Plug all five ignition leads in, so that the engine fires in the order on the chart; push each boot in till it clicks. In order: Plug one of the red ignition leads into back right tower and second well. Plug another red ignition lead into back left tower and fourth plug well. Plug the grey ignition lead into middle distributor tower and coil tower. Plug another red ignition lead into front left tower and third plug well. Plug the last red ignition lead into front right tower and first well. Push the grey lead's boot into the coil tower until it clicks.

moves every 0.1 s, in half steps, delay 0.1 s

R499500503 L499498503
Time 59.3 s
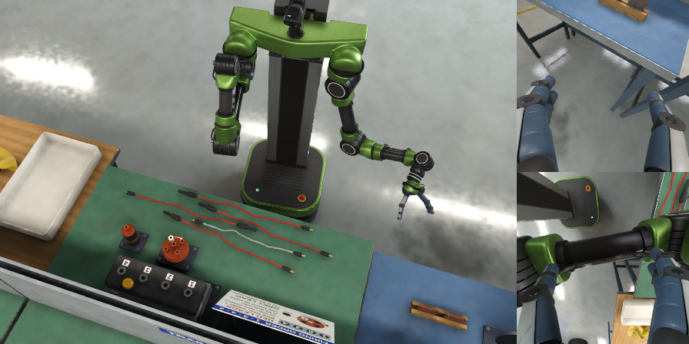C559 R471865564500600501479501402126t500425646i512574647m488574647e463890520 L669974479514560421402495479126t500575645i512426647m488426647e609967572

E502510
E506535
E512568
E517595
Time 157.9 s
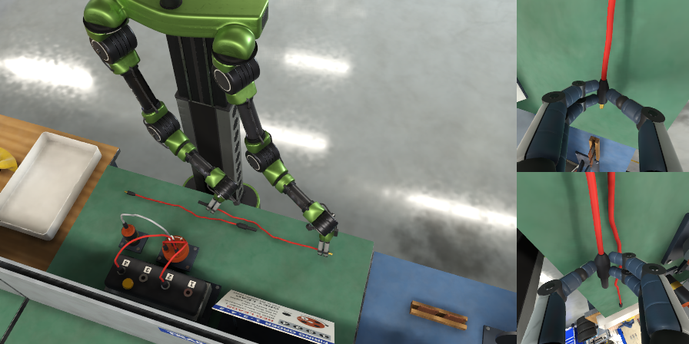C559 R446955482455588485462466414015t500483644i512516646m488515646e402873529 L562955430499593464538533586008t500513644i512487646m488487646e498876496

hold
L500494500496500501500
L498498501
hold
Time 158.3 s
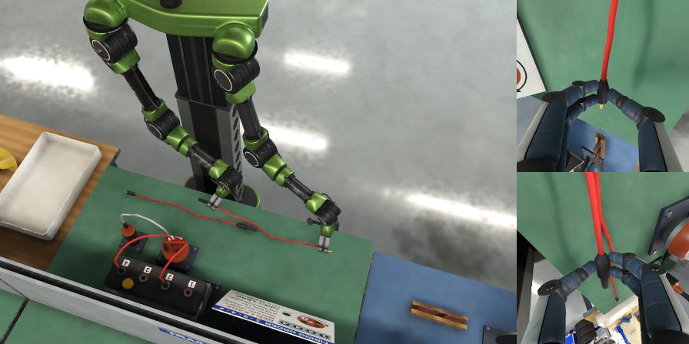C559 R447951482451584477463456418015t500483644i512516646m488515646e401874532 L562950430494589455536544582008t500513644i512487646m488487646e496877500

hold
hold
R498498505
R498498505 L498498505
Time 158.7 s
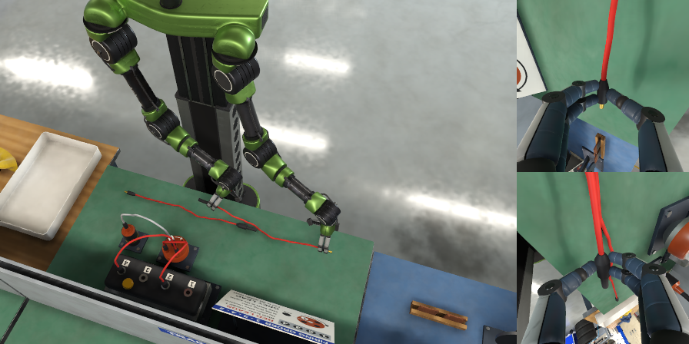C559 R447951482451584477463456418015t500483644i512516646m488515646e401874532 L561950430494589455536544582008t500513644i512487646m488487646e496877500

hold
hold
hold
L499496503
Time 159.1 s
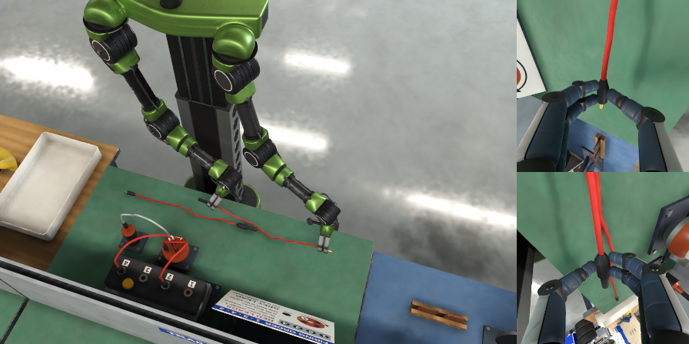C559 R447950482451584477463456418015t500483644i512516646m488515646e401874532 L561950431494589455536544582008t500513644i512487646m488487646e496878500

Lt500476487i500522489
hold
hold
hold
hold
L499498503
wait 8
Lt500477488m500522489
hold
hold
hold
hold
hold
Rt500516494i500482493m500486495
hold
hold
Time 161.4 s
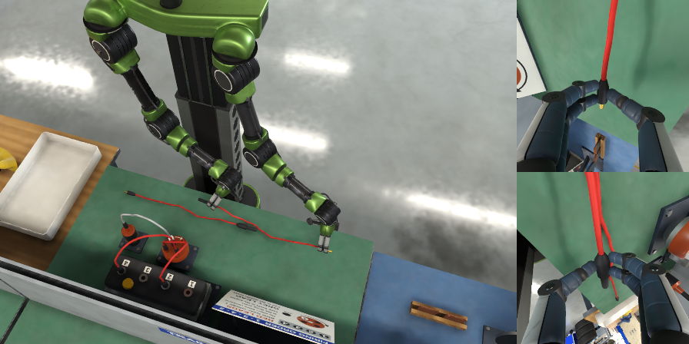C559 R447950482451584477463456418015t500483644i512516646m488515646e401874532 L561950431494589455536544582008t500513644i512487646m488487646e496878500

hold
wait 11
Lt500477489i500523488
hold
hold
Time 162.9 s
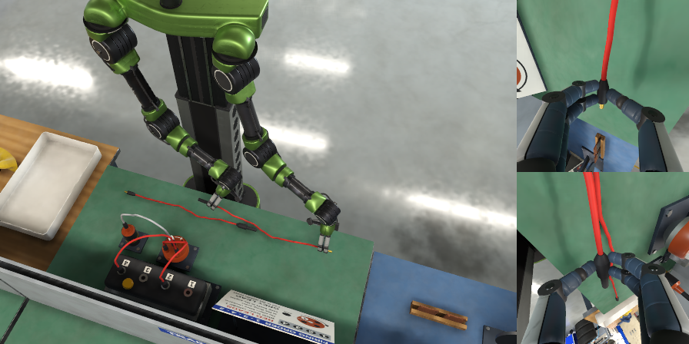C559 R447950482451584477463456418015t500483645i512515646m488514646e401874532 L561950431494589455536544582008t500513644i512487646m488488646e496878500

hold
hold
hold
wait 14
R496476499495498493500 L492480503496498508500
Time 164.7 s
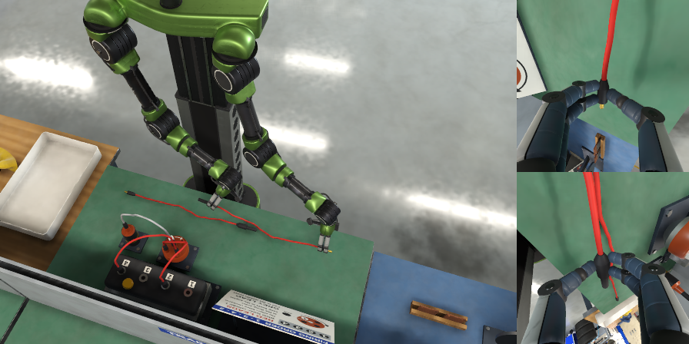C559 R447950482451584477463456418015t500483645i512515646m488514646e401874532 L561950431494589455536544582008t500513644i512487646m488488646e496878500

R490450495491498486500 L484464501495494516500
R476420487486500477500 L460452499493490528500
R462400477481502470500 L432454498492486537500
R452388464479504465500t500520491i500481491m500485494 L403462495492484543500
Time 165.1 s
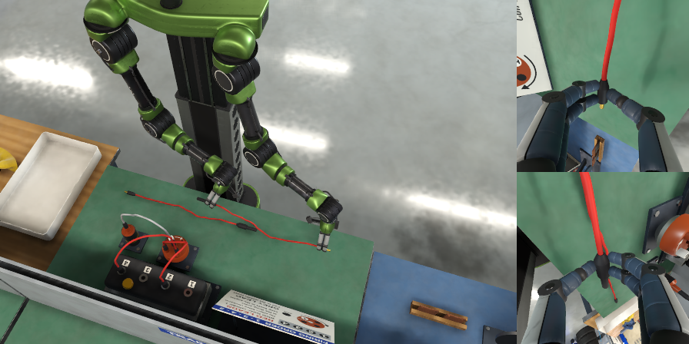C559 R445943481458587473460455420015t500483645i512515646m488514646e396876535 L558945430488587452529549582008t500513644i512487646m488488646e496878501

R446382453478506461500t500523489i500479489m500483493 L384470494492482545500
R441384446478506461500t500526487i500476488m500481492 L370478492493482547500
R442386442481508462500 L362482493495482546500
R441392440481508464500t500525488 L358486492497482546500
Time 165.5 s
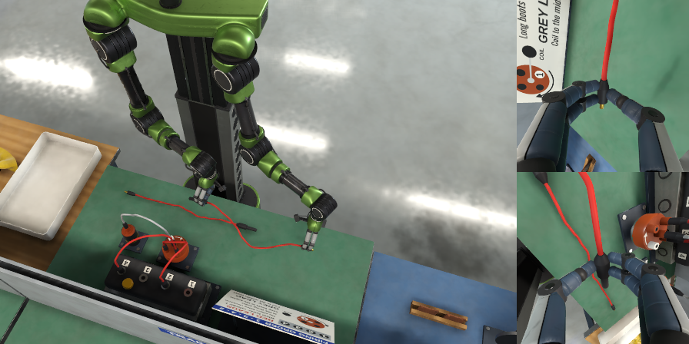C559 R437925473476590464448457426015t500483644i512515646m488514646e384880542 L539941429473580446508557582008t500513644i512487646m488488646e492879504

R445398439483510463500 L356488495498484543500
R445404439484510465500 L356488495497484541500
R446408436486510465500 L354488495499486540500
R446410434486510467500 L355486497499486539500
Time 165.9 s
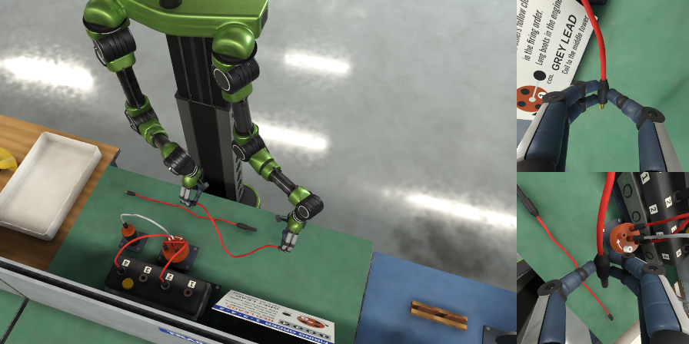C559 R428907461495590456435464433015t500483644i512515646m488514646e379881543 L513938427460571442484557580008t500513644i512487646m488488646e483881511

R445412432486508467500 L355486497500488538500
R444416430487508469500 L356484499500488536500
R444420430489508468500 L356482499500488536500
R444430428490508470500t500520491i500481491m500486494 L355482502498488537500
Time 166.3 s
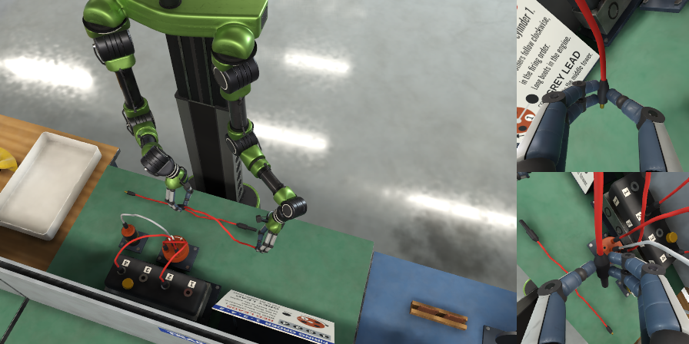C559 R421895451507587451427471438015t500483644i512515646m488514646e378880540 L493936426452563439469553579008t500513644i512487646m488488646e478881516

R443440427487508469500t500518492i500482492m500487495 L355480502498488537500
R441456427487508469500t500517493i500483492m500488495 L355482502498488537500
R441472427485508469500t500519492i500482492m500487495 L356480499498486537500
R439494426485508469500t500518493 L355482502498484537500
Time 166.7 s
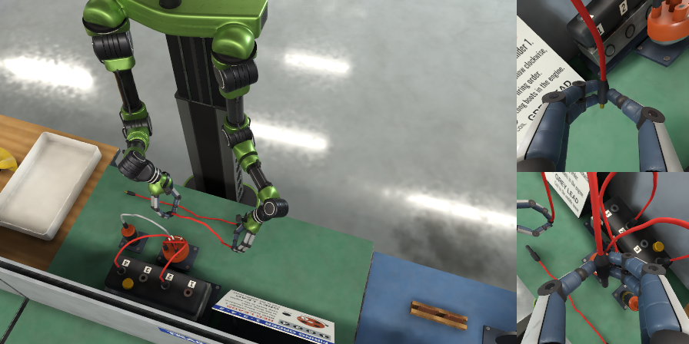C559 R413886439520581445420481443015t500483644i512515646m488514646e376879534 L470933425445553435454546576008t500513644i512487646m488488646e474881525

R438514424483508470500t500519492 L355480503497484539500
R436532418481508469500t500518493 L357478509495482540500
R434542413476508468500t500519492 L361476514493480542500
R432548407474510469500t500522490i500480490m500484493 L371474523494476544500
